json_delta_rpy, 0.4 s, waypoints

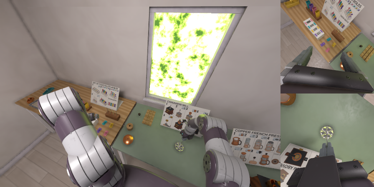R 531 -161 1030, 0 1 -100, -59 81 1, 5. L 294 532 1262, 46 41 -79, 65 -76 -2, 94. Base. Camera 21 34 1872, 71 28 -65, 37 -93 0

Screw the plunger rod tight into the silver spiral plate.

{"right": {"rotation": {"roll": 0.1, "pitch": 0.1, "yaw": 43.9}, "grip": 0.21}, "left": {"position": {"x": 0.6, "y": 0.2, "z": -0.4}}, "base": {"forward": 0.9, "left": 0.1, "turn_left": 0.0}}
